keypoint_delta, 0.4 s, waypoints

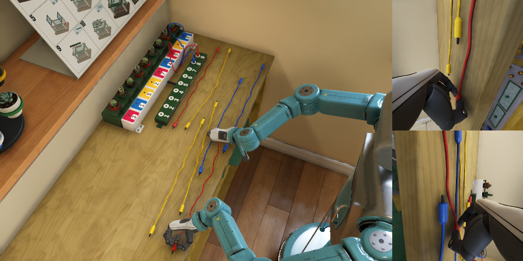R 100 1228 870, 6 71 70, -100 0 9, 1, tips 18 35 107, 18 59 109, 6 43 65. L -74 1232 383, -28 71 -65, 92 0 -39, 2, tips 18 -34 106, 18 -58 108, 7 -44 64. Base. Camera 2035, 0 81 58, 100 0 0

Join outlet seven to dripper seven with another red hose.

R501430503491524473500521475t501509495i502488494m500502497 L502457501497507509505507504t501490494i502511494m500498497 B500500500
